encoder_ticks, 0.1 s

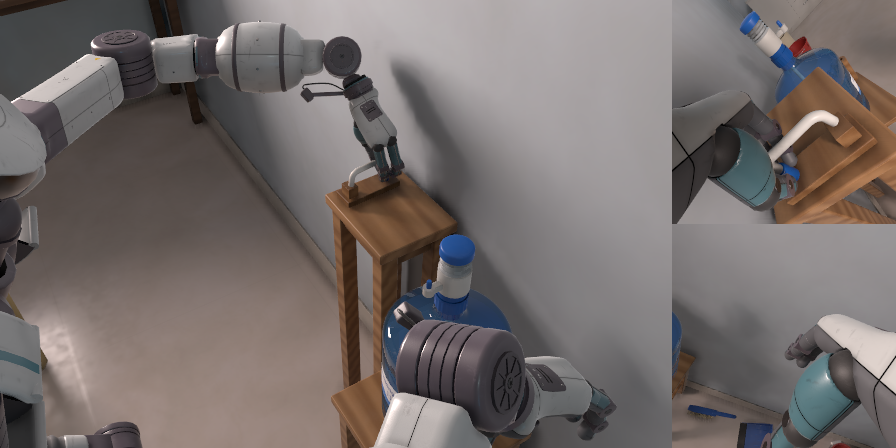R joints 110 78 -56 121 72 -79 41, 676 -393 988, 0 0 -100, 100 0 0, 119, tips 21 -14 152, 30 130 154, 6 130 155. L joints 114 58 -81 81 118 -61 -74, 836 343 802, 20 -3 -98, -13 99 -6, 8, tips 22 -43 153, 34 -71 154, 9 -71 154. Torso joints 286. Camera 372 -672 1664, 24 70 -67, 93 -36 -4
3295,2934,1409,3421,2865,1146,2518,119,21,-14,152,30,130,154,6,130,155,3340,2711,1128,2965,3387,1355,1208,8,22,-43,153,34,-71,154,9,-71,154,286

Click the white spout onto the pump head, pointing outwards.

3295,2935,1409,3421,2866,1147,2518,119,21,-14,152,30,130,154,6,130,155,3344,2712,1130,2968,3386,1351,1213,0,24,-60,147,32,-62,151,9,-64,151,286
